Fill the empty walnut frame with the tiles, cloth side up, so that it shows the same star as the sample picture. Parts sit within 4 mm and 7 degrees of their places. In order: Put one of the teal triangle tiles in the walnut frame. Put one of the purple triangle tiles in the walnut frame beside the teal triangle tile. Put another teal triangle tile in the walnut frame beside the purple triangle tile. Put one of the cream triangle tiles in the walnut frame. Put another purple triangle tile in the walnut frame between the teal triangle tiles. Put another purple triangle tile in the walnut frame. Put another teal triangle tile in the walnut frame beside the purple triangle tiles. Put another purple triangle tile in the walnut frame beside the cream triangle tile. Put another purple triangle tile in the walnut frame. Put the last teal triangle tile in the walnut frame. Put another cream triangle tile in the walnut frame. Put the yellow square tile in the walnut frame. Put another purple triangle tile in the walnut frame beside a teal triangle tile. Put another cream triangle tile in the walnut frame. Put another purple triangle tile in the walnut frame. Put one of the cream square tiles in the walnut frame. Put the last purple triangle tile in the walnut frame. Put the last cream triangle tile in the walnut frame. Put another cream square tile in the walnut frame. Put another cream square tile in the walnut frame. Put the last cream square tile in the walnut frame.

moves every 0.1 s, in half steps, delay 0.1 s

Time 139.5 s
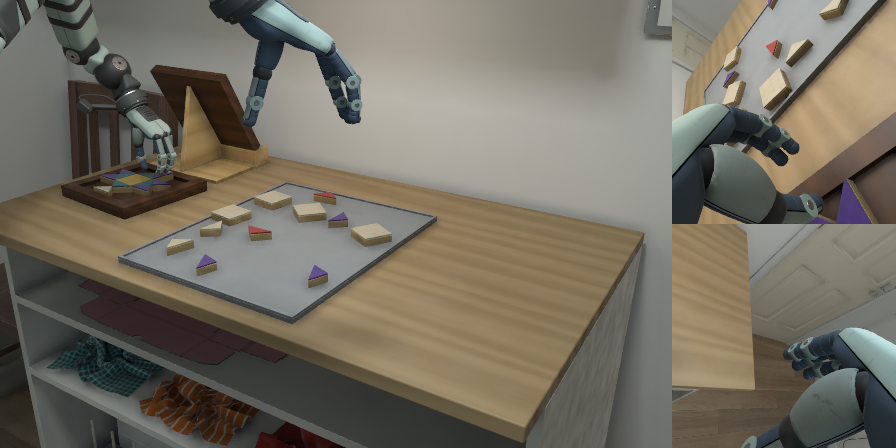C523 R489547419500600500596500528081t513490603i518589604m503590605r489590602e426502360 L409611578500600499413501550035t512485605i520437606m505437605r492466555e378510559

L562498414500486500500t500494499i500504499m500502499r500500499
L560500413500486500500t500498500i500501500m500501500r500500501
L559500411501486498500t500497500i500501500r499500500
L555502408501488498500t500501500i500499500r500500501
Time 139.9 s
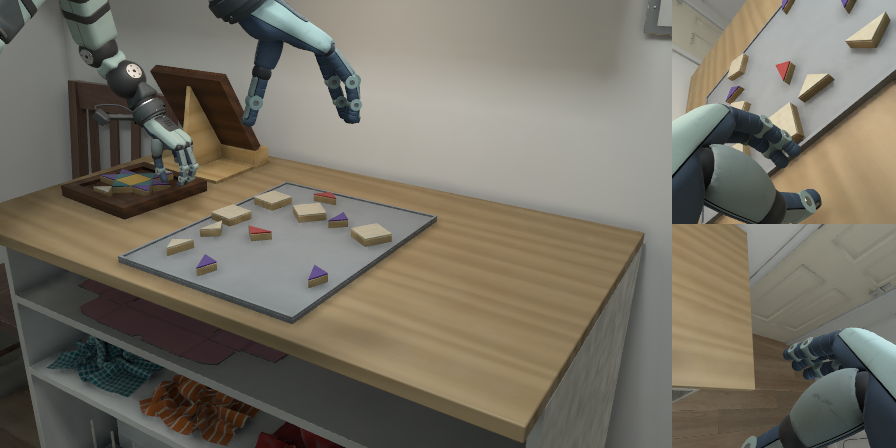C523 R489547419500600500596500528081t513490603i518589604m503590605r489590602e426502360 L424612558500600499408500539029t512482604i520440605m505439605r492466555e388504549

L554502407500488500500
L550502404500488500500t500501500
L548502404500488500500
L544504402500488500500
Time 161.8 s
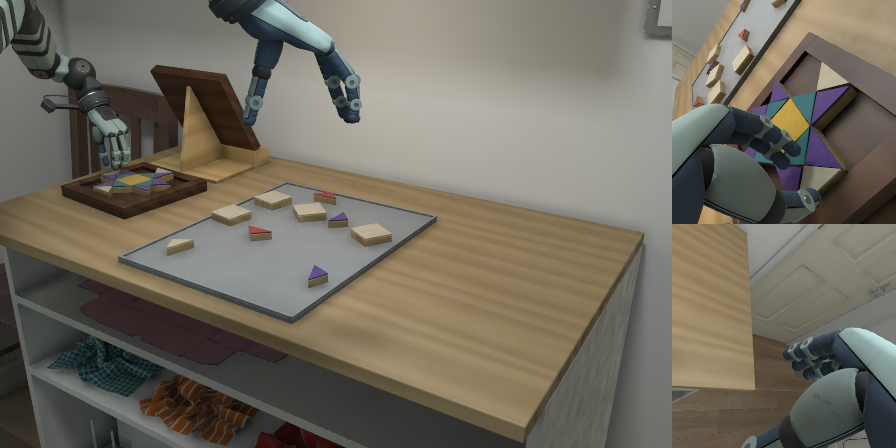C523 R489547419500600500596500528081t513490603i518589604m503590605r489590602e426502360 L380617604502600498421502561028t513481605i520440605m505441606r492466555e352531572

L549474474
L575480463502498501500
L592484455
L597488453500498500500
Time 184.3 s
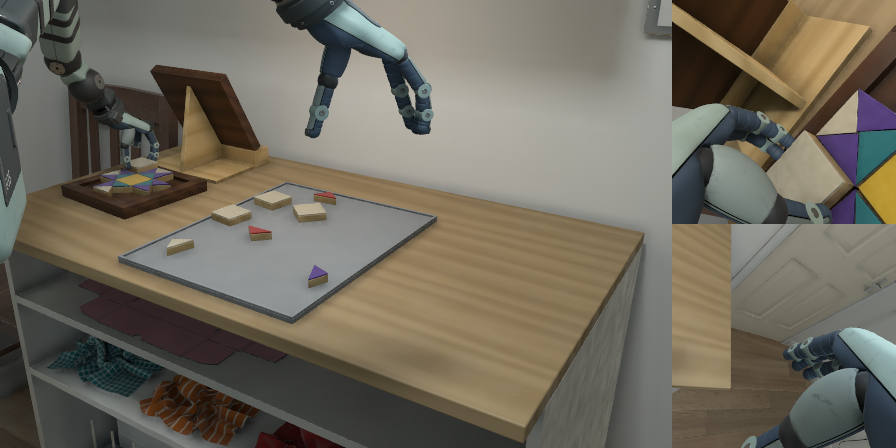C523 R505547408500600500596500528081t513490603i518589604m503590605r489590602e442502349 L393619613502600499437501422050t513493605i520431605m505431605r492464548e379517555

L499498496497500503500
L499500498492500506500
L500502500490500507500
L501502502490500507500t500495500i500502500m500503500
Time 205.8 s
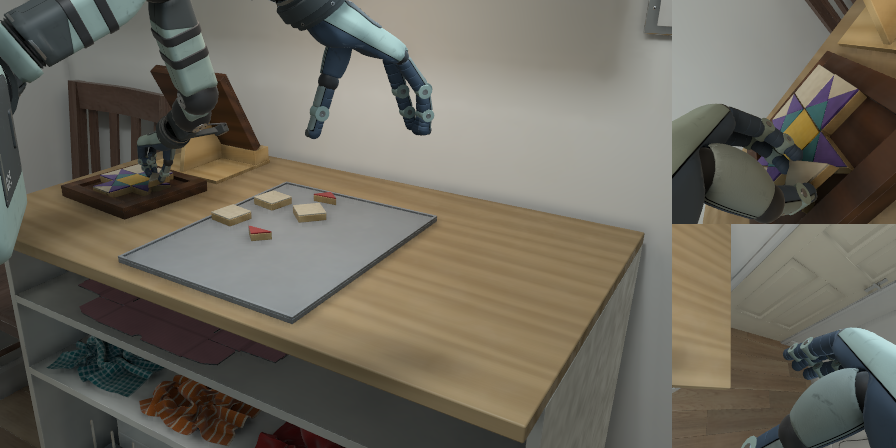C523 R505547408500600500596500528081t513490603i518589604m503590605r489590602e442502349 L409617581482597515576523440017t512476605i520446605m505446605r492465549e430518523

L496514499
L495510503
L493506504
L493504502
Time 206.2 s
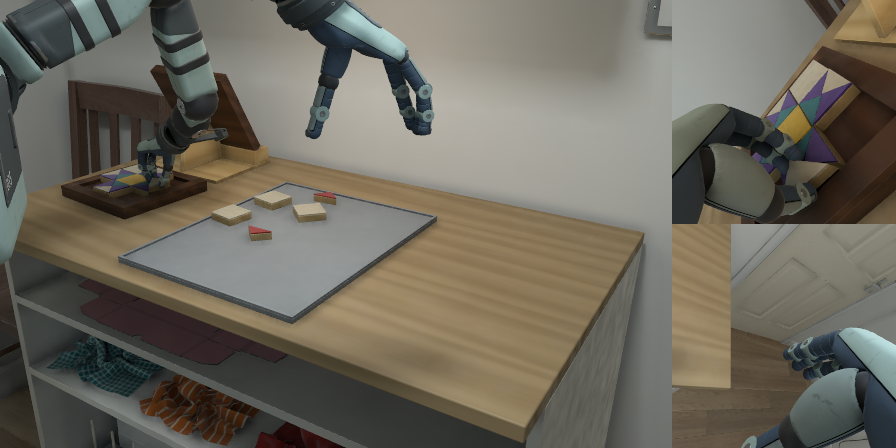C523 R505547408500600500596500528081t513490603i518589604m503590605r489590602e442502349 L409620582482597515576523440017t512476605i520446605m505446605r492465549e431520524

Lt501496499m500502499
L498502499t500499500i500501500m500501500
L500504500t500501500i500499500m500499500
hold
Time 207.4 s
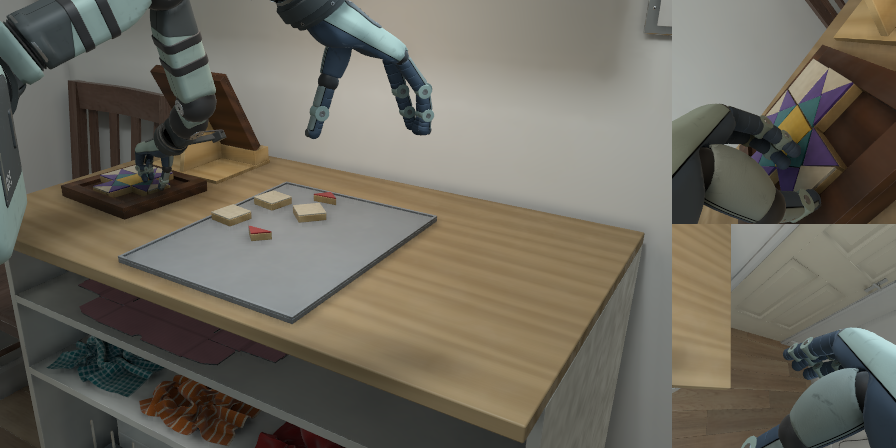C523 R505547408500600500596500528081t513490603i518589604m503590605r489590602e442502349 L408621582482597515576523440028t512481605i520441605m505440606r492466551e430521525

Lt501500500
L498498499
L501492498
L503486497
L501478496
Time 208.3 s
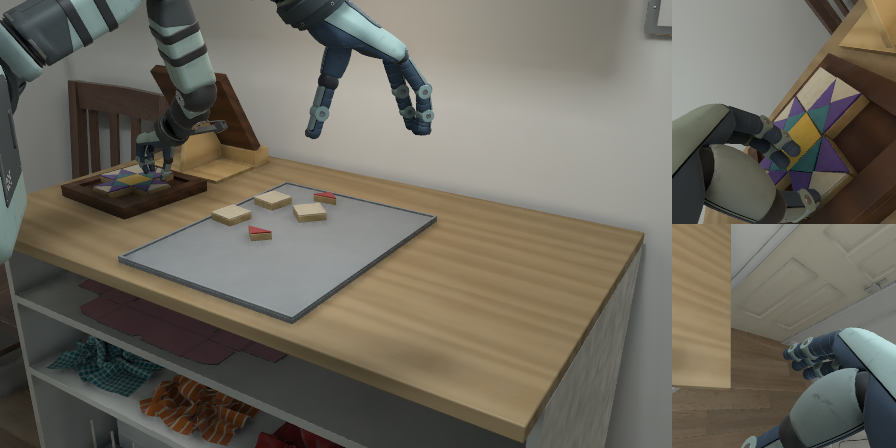C523 R505547408500600500596500528081t513490603i518589604m503590605r489590602e442502349 L410615582483598515576522439030t513482605i520439605m505439606r492467555e429516523

L585486487491504489500t500512500i500489500m500489500
L596492486493504490500t500511500i500490500m500490500
L598498484493504490500
L596504486492504491500
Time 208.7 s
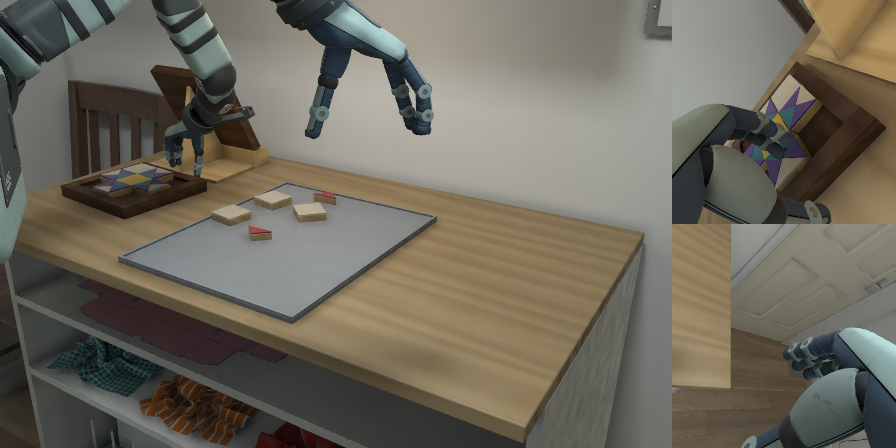C523 R505547408500600500596500528081t513490603i518589604m503590605r489590602e442502349 L428612579492599508576512436055t513494605i520426606m505427606r492467555e429513520

L596506486492504491500
L598508486494504492500
L596510486495504495500
L587514485495504495500
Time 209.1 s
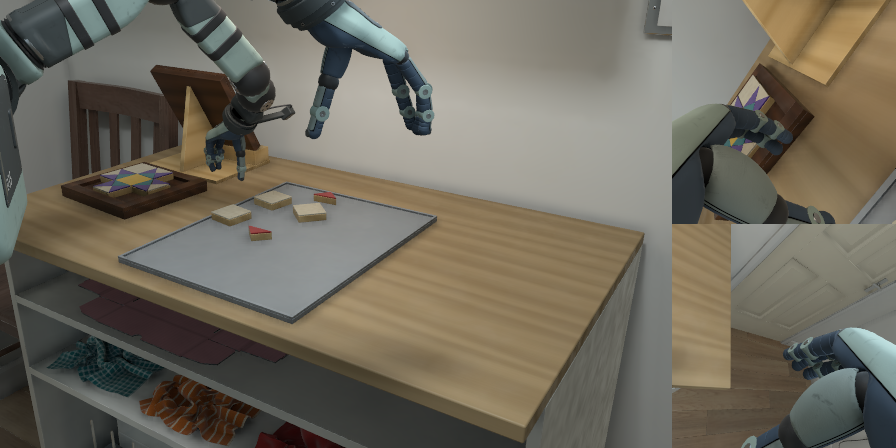C523 R505547408500600500596500528081t513490603i518589604m503590605r489590602e442502349 L449613576498600503574504433062t513498605i520424605m505423606r492467555e434519517

L577516487495504495500
L557520491
L539520494499504498500
L520512497
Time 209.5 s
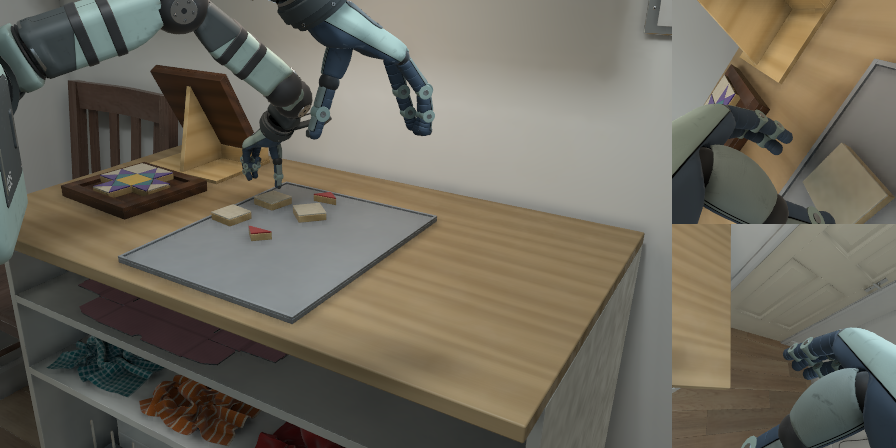C523 R505547408500600500596500528081t513490603i518589604m503590605r489590602e442502349 L465617573500600500573500431062t513498605i520424605m505423606r492467555e439529514

L504504499
hold
hold
hold
hold
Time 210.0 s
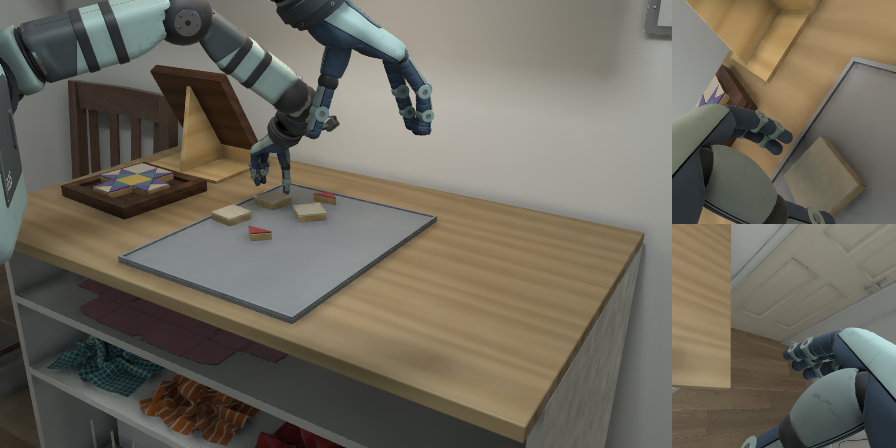C523 R505547408500600500596500528081t513490603i518589604m503590605r489590602e442502349 L468619572501600500572499430062t513498605i520424605m505423606r492467555e440532514

L495498503
hold
hold
hold
L498508499
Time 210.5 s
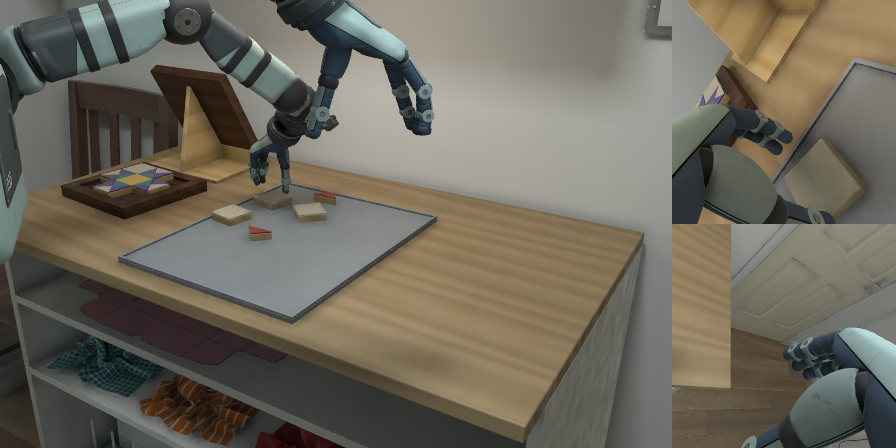C523 R505547408500600500596500528081t513490603i518589604m503590605r489590602e442502349 L468619573501600500572499430062t513498605i520424605m505423606r492467555e440532514

L498518499
L498524499
L496522501i500501500m500502500
L496516501t500501500i499500500m500500499
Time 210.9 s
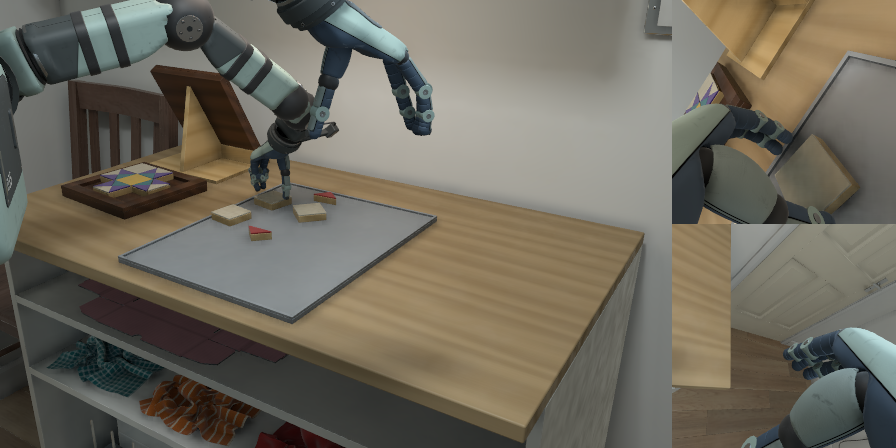C523 R505547408500600500596500528081t513490603i518589604m503590605r489590602e442502349 L468623573501600500572499430062t513498605i520424605m505423606r492467555e441534515

L498510499t500496500i500502500m500502499r500500499
Lt500501500i500501500m500501500r500500501
Lt500500499i500499500
Lt500498500i500502500m500503500r500499500
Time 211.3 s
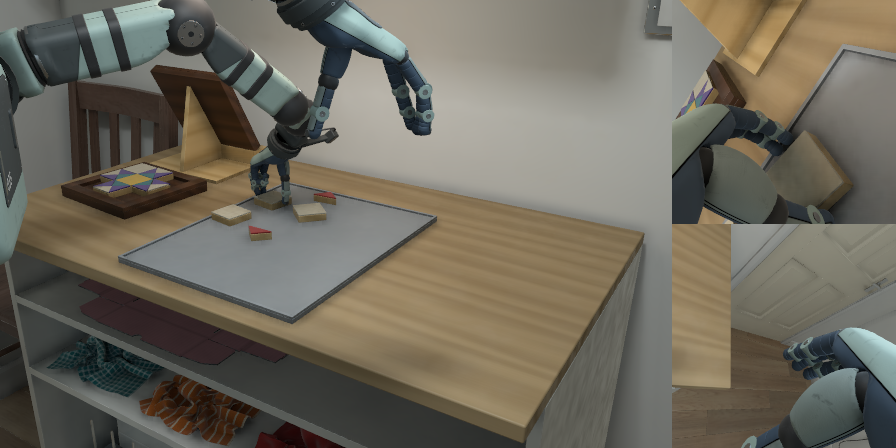C523 R505547408500600500596500528081t513490603i518589604m503590605r489590602e442502349 L468625573501600500572499431059t513497605i520425605m505425605r492467555e441536515

Lt500501500i500501500m500501500
Lt500498500i500505500m500504500
Lt500495500i500507500m500505500
Lt500491500i500504500m500505500r500501501
Lt500490500i500504500m500505500
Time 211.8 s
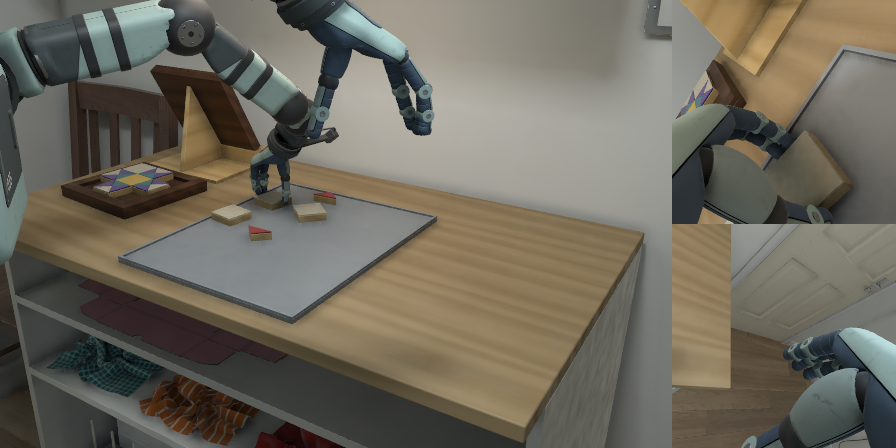C523 R505547408500600500596500528081t513490603i518589604m503590605r489590602e442502349 L468625573501600500572499430052t513495605i520430605m505430605r492466555e441536515

Lt500499500i500501500m500501500
Lt500496500i500504500m500503500r500500499
Lt500495500m500504499r500500497
L498492499t500493500
L496482499m500504499r500500497
L496470499i500504500
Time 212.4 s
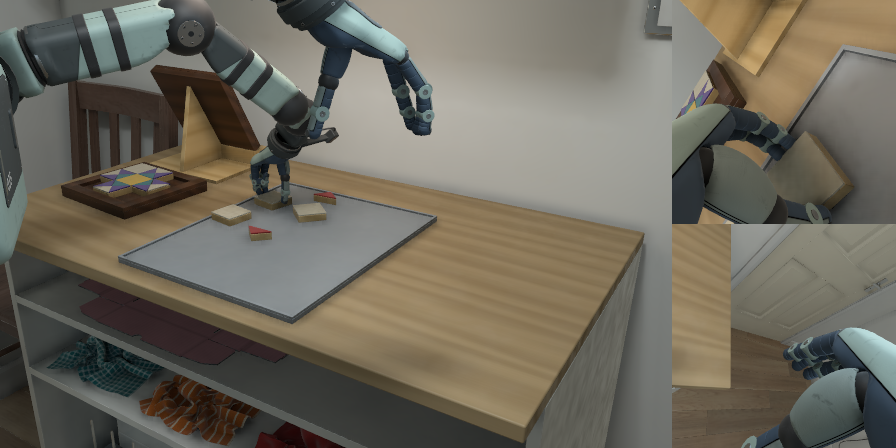C523 R505547408500600500596500528081t513490603i518589604m503590605r489590602e442502349 L468624573501600500572499430050t512494605i520431606m505431605r492466554e441536515

L494464500t501493500r500500498
L479462509500498500500r500500498
L458466517500496500500
L432474528500496500500
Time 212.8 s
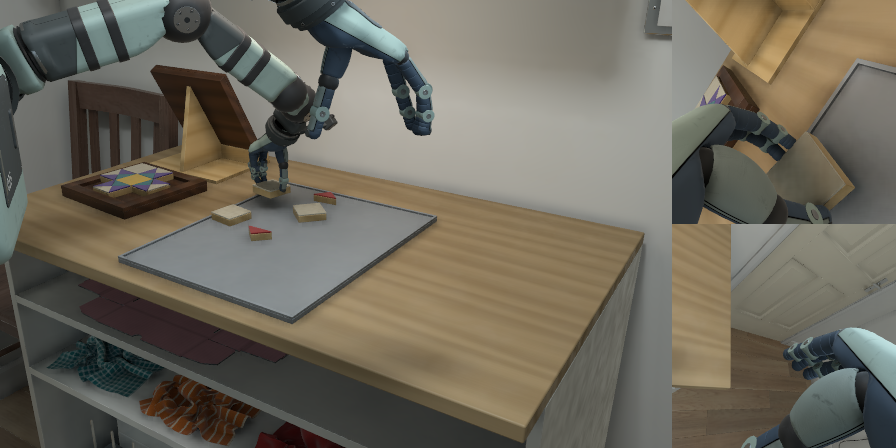C523 R505547408500600500596500528081t513490603i518589604m503590605r489590602e442502349 L466617573501600500572499431050t513494605i520432606m505431605r492466551e440530515

L417482535500496500500r500499498
L410488537500496500500
L408490538500496500500
L406494538500496500500e469474529
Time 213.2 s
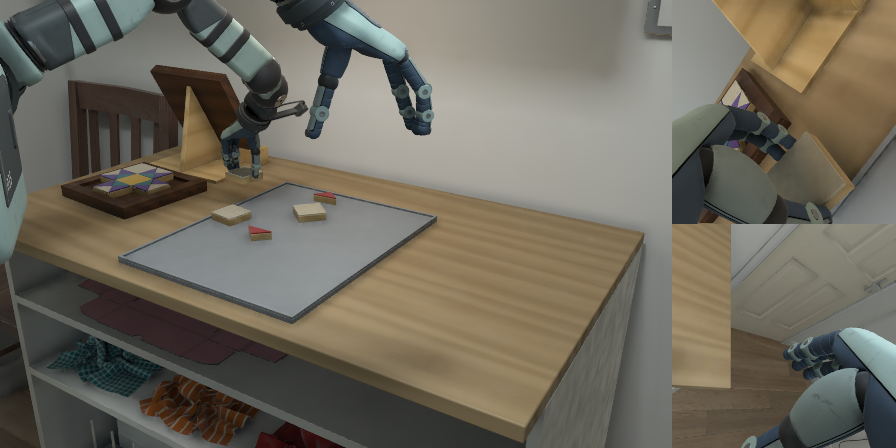C523 R505547408500600500596500528081t513490603i518589604m503590605r489590602e442502349 L453613579501600500574499433050t513494605i520432606m505431605r492466549e433520521

L406496538499496502500
L408500538500496500500
L410502537500496500500
L413506534502496501500
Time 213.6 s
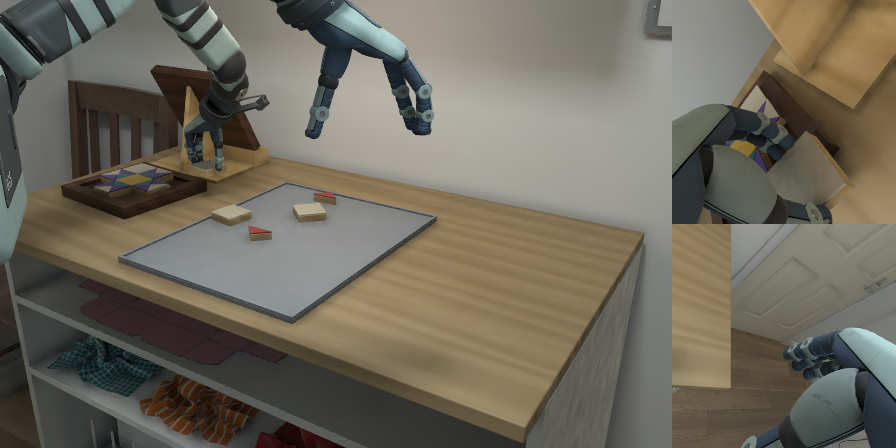C523 R505547408500600500596500528081t513490603i518589604m503590605r489590602e442502349 L432613589501600500576499435050t513494605i520432606m505431605r492465548e425515527

L425510531502496501500
L443514523500496500500
L463516514
L479512507
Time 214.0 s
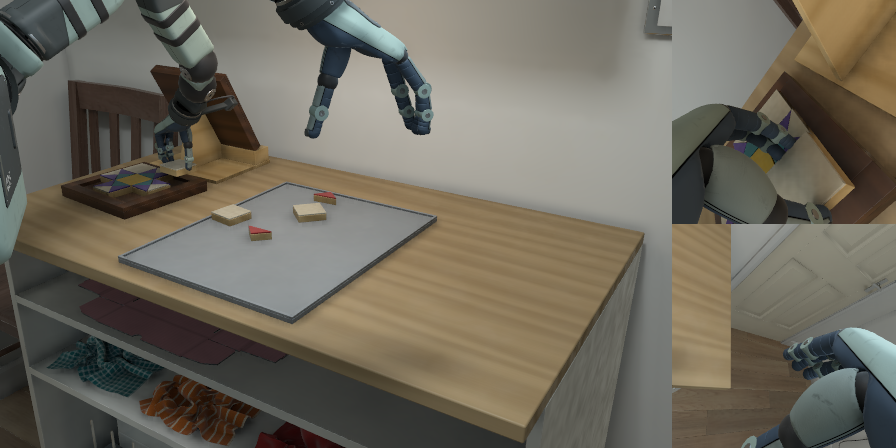C523 R505547408500600500596500528081t513490603i518589604m503590605r489590602e442502349 L416615596501600500578500437050t513494605i520432606m505431605r492465548e419514534

hold
hold
hold
hold
hold
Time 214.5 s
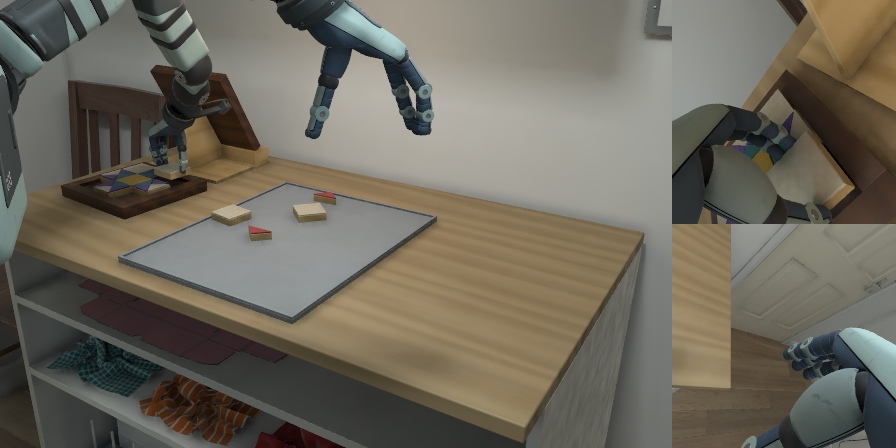C523 R505547408500600500596500528081t513490603i518589604m503590605r489590602e442502349 L414617597501600500578500437050t513494605i520432606m505431605r492465548e419515536

L501498496
hold
hold
hold
L496504499504500499500
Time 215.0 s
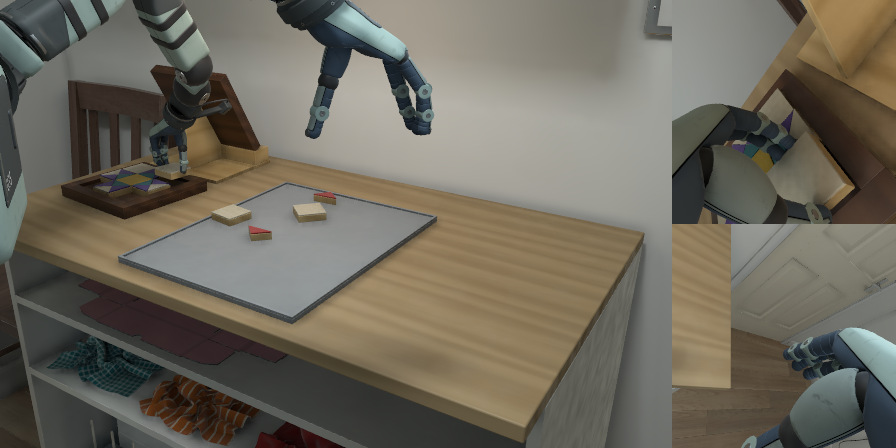C523 R505547408500600500596500528081t513490603i518589604m503590605r489590602e442502349 L414617596501600500578500437050t513494605i520432606m505431605r492465548e419515536

L496508501506502500500
L496510499
L498510499502500501500
L496508499
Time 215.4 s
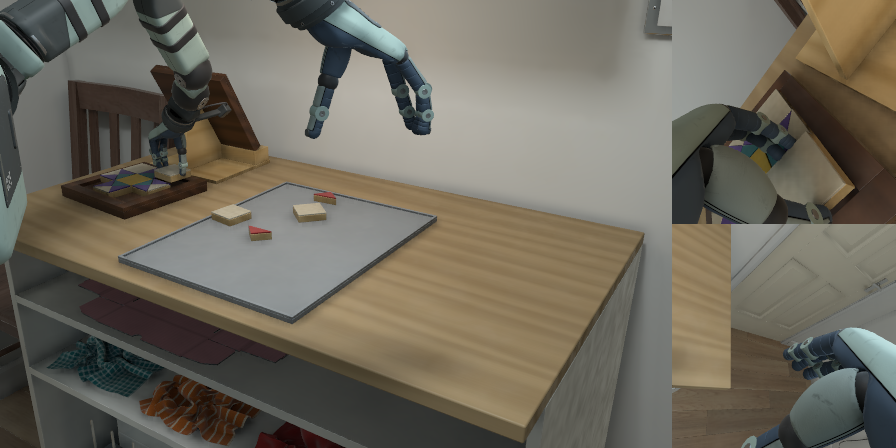C523 R505547408500600500596500528081t513490603i518589604m503590605r489590602e442502349 L414618596501600503577501437050t513494605i520432606m505431605r492465548e419516536

L494504498
L492502498
L492500498502500501500
L495500496503500503500
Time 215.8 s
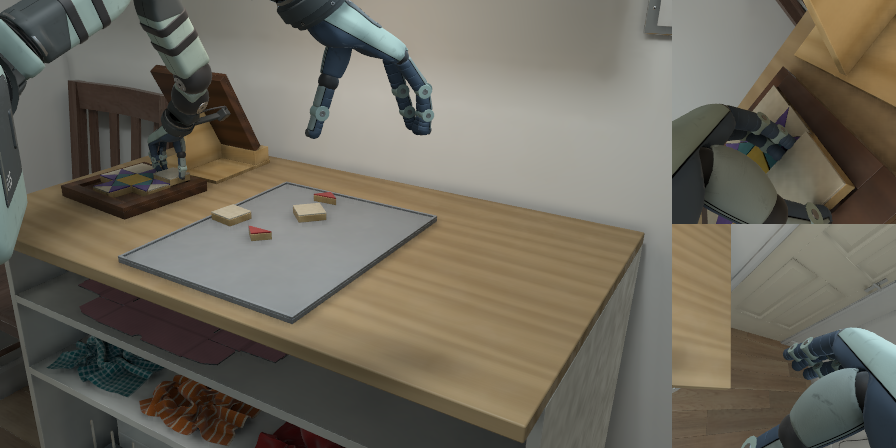C523 R505547408500600500596500528081t513490603i518589604m503590605r489590602e442502349 L413620596501600503578502437050t513494605i520432606m505431605r492465548e420517536

L499500496505500505500
L501502496506500508500
L501504496508500509500t500494500i499502500m500502500r500499500
L501502496506500508500t500498500i500501500m500501500
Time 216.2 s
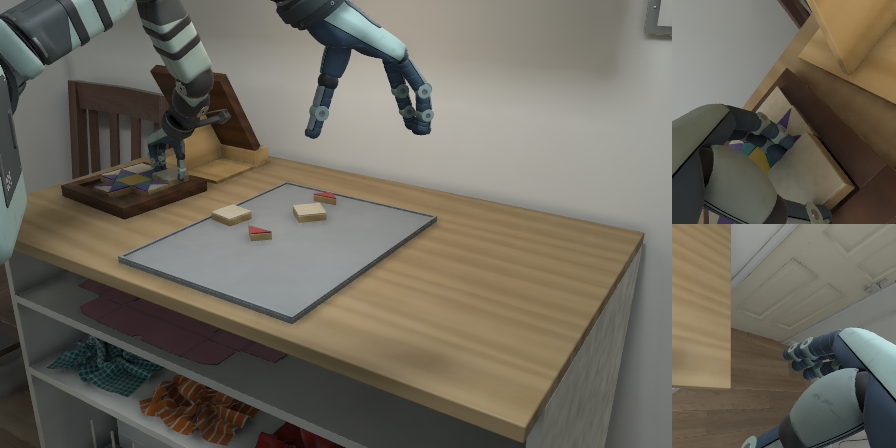C523 R505547408500600500596500528081t513490603i518589604m503590605r489590602e442502349 L413620596497600507578507437050t513494605i520432606m505431605r492465548e422519535

L501500498505500505500t500501500i500499500m500499500r500501500
Lr500501500
L498498499t500501500i500499500m500499500
Lt500501500i500499500m500499500
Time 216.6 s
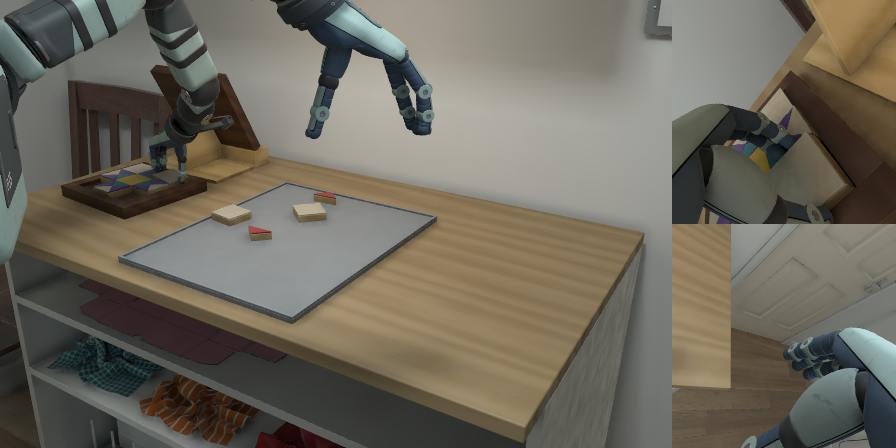C523 R505547408500600500596500528081t513490603i518589604m503590605r489590602e442502349 L413621596493599510577512438052t513495605i520430606m505430605r492466548e425521534

Lt500503500i500497500m500497500
Lt500502500i500495500m500495500r500500503
Lt500501500r500501505
hold
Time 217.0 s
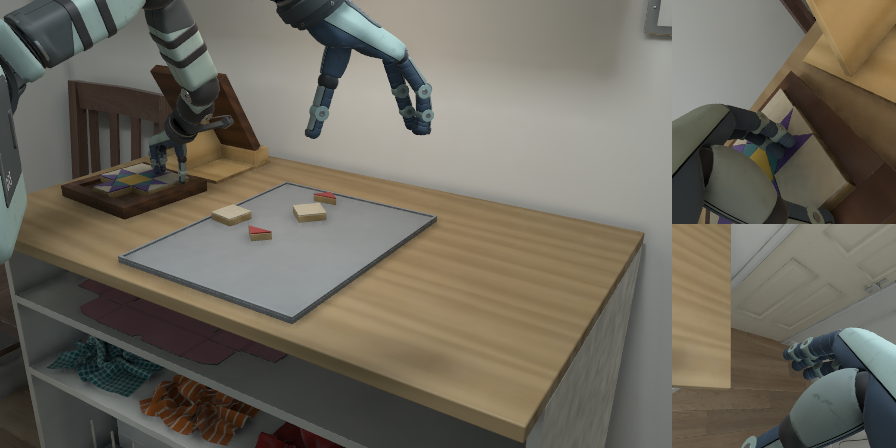C523 R505547408500600500596500528081t513490603i518589604m503590605r489590602e442502349 L413621596493599510577512438057t513497605i520428606m506427605r492466549e425521534

L498492499r500500504
L498484499
L499478498
L501474496t500501500i500498500m500498500r500500501
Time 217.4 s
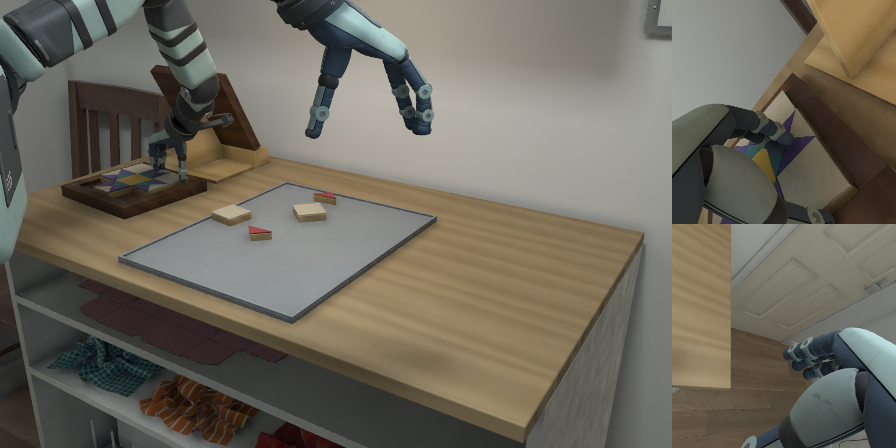C523 R505547408500600500596500528081t513490603i518589604m503590605r489590602e442502349 L413619596493599510577512438059t513497605i520425606m506425605r492466554e424520533

L518472488499508498500
L540474478497516497500
L564480464495520496500
L579488456495520496500
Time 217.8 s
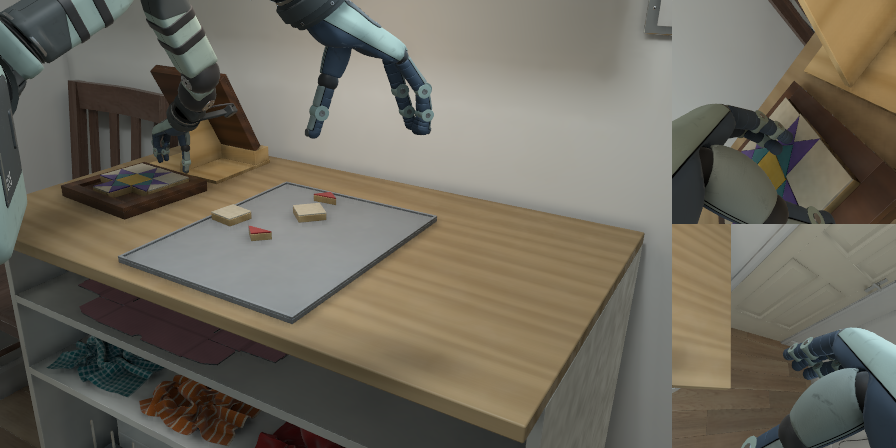C523 R505547408500600500596500528081t513490603i518589604m503590605r489590602e442502349 L417614594495599510574510433062t513498605i520424606m506423605r492466555e424515530

L587492452495522496500
L588494452494520498500
L588498452494518498500
L588500452497518497500
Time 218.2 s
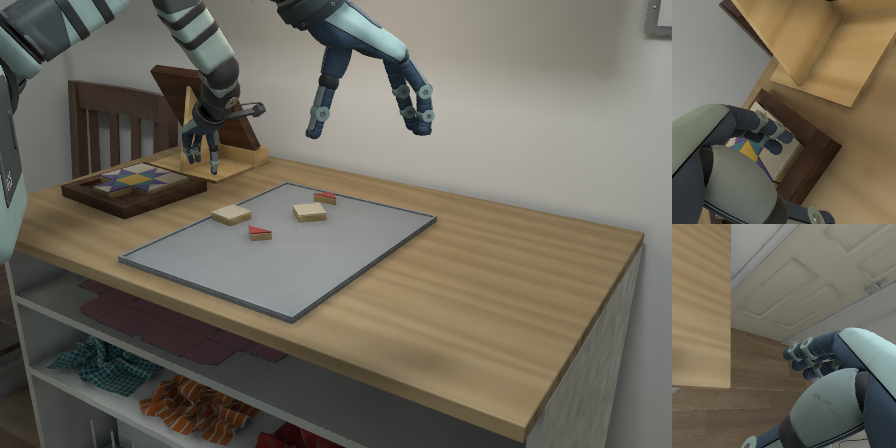C523 R505547408500600500596500528081t513490603i518589604m503590605r489590602e442502349 L435612584498600506563506422062t513498605i520423606m506423605r492466555e428513521

L589502451497520497500
L588502452496520499500
L588504452496518499500
L588506452497518497500
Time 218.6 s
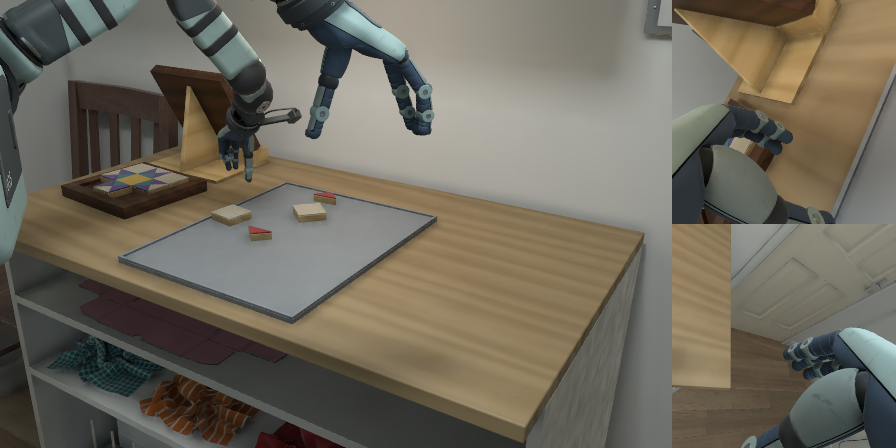C523 R505547408500600500596500528081t513490603i518589604m503590605r489590602e442502349 L455613573499600504551503414062t513498605i520423606m506423605r492466555e434516513

L588508452497520497500
L586510454496520499500
L581512457496518499500
L572516460498518499500
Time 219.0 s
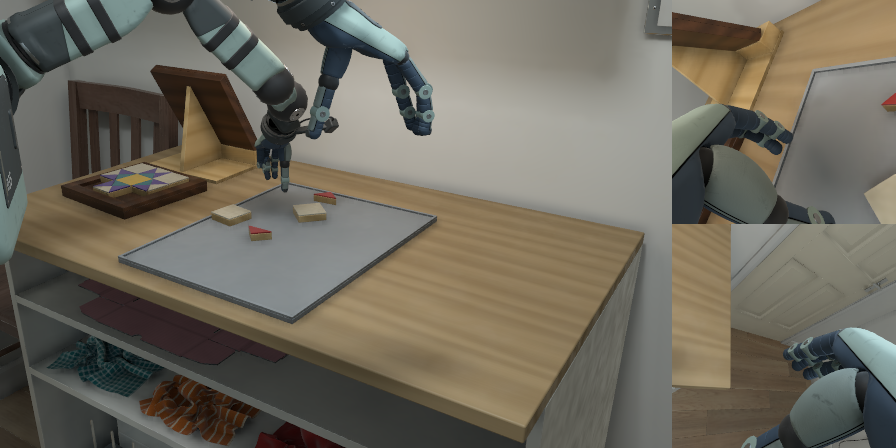C523 R505547408500600500596500528081t513490603i518589604m503590605r489590602e442502349 L474614563500600501539501408062t513498605i520423606m506423605r492466555e439521506

L554518470500518500500
L535518481500516500500
L517510492
hold
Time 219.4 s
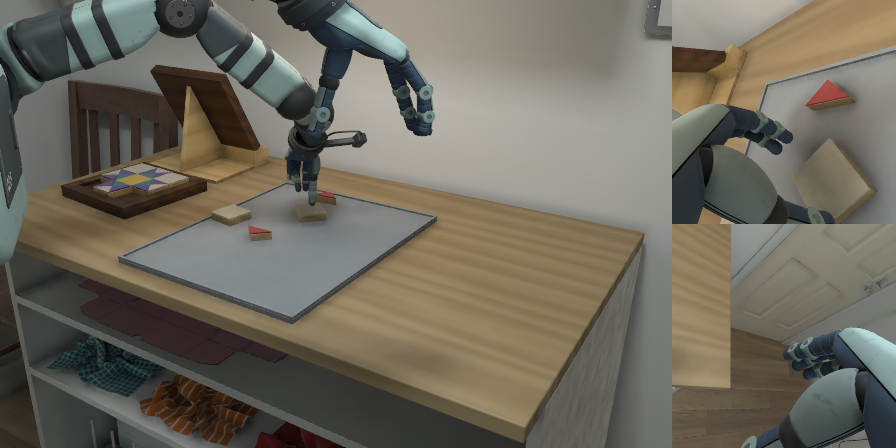C523 R505547408500600500596500528081t513490603i518589604m503590605r489590602e442502349 L486618556500600500527500404062t513498605i520423606m506423605r492466555e442528501

hold
hold
hold
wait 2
L495500503
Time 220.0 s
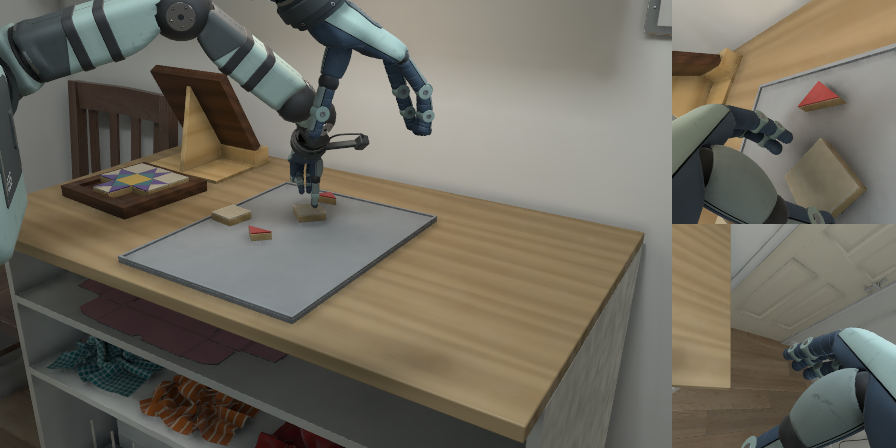C523 R505547408500600500596500528081t513490603i518589604m503590605r489590602e442502349 L487619556500600500526500403062t513498605i520423606m506423605r492466555e443529501

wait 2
L498498501
hold
L498504501
L498514499
